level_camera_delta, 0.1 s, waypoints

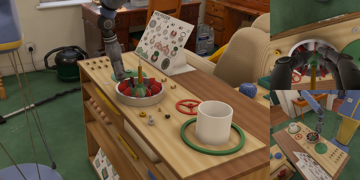R -69 594 1292, 21 98 3, -15 0 99, 13, tips 0 -18 177, 15 17 178, -15 17 178. Base. Camera 706, 0 46 89, 100 1 0

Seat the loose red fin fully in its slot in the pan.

R502533501505499502499t500501500i500501500m500500500 B500501500
